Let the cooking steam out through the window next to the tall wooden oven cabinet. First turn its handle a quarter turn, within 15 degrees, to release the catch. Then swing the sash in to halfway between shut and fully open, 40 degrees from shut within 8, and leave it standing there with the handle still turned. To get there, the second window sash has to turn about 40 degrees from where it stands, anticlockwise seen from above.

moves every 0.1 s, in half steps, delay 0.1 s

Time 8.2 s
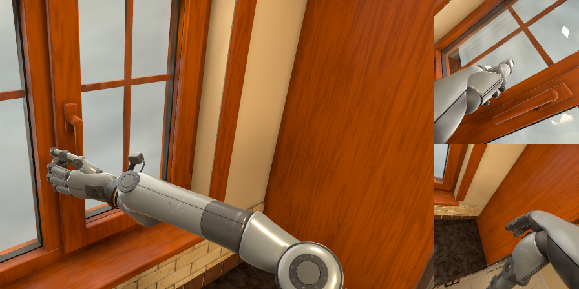C526 R607550376499600501504499600096t517487622i529606623m506607625r482607621e654567308 L435611439461495592592487538000t566405579i527419605m506415611r484421605e545601351

L486496544
L490498536
L501496529
L511496522
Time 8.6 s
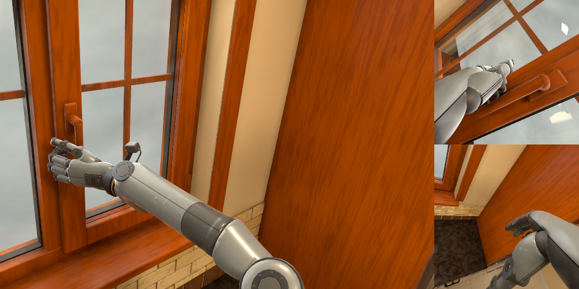C526 R607550376499600501504499600096t517487622i529606623m506607625r482607621e654567308 L432611449461496592592487538000t566405579i527419605m506415611r484421605e533611350

L520494517
L528494516
L527496515m500501500
L521498506
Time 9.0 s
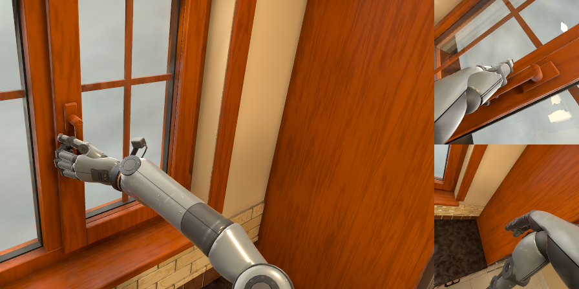C526 R607550376499600501504499600096t517487622i529606623m506607625r482607621e654567308 L435610453461495592592487538000t566405579i527419605m506415611r484421605e533613351

L513498502
hold
hold
Lt501500500
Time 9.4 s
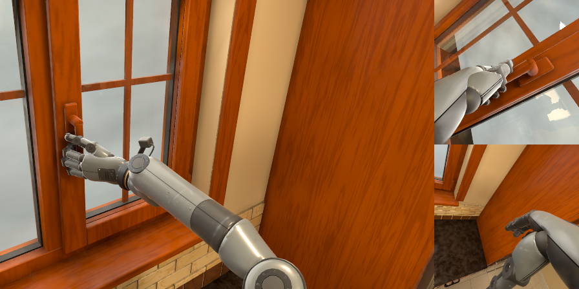C526 R607550376499600501504499600096t517487622i529606623m506607625r482607621e654567308 L438610454462495592592487538000t566405579i527419605m506415611r484420605e536611352

hold
Lr500501501
L504498501
L506498500t499500500
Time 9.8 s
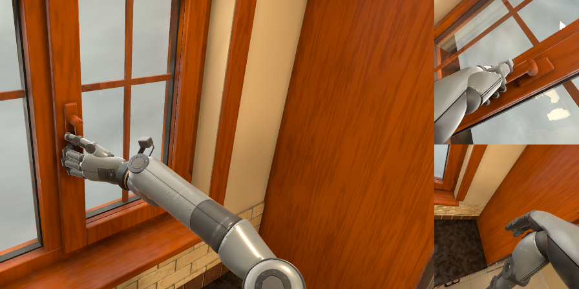C526 R607550376499600501504499600096t517487622i529606623m506607625r482607621e654567308 L438610454462495592592487538000t567405579i527419605m506415611r484420605e536611352

Lr500502500
hold
L505498503
Lr500502499
L508496506505500496500
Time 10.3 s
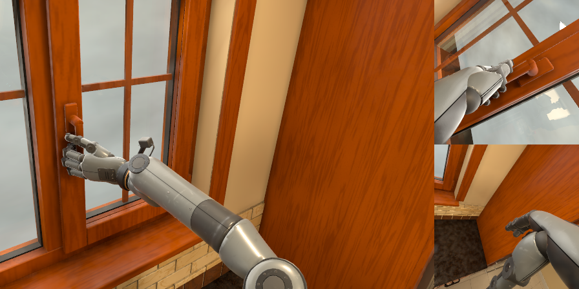C526 R607550376499600501504499600096t517487622i529606623m506607625r482607621e654567308 L438610454462495592592487538000t566405579i527419605m506415611r484420606e536611352

L516492512513502488500t501500500r500502499
L526486517519504481500r500503499
L537480524526506477500
L547476531530508474500r501507500
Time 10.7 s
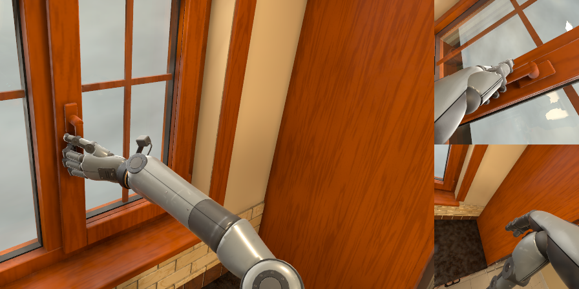C526 R606550375500600501504499600096t517487622i529606623m506607625r482607621e654567308 L438608454462491592591478536000t567405579i527419605m506415611r484417605e536610351

L555472535532510475500
L557468535535510477500r501509500
L556464531535510477500r501510500
L547462523537510478500r501510500
